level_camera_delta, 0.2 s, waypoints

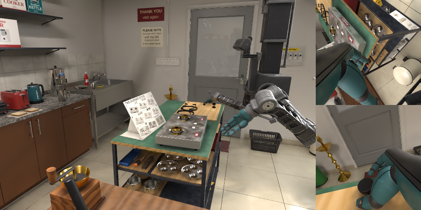R 561 614 2404, -60 64 49, 62 -1 78, 37, tips 17 11 125, 15 83 125, 6 44 75, -10 40 66. L 332 391 933, -75 64 -17, -12 -38 -92, 96, tips 15 12 123, 21 -106 124, 4 -106 125, -13 -107 122. Base. Camera 1496, 0 26 97, 100 0 0

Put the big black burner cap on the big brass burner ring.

R500497500500500500490t498509500i500491500m500500500r500500500 L500500500 B500500500
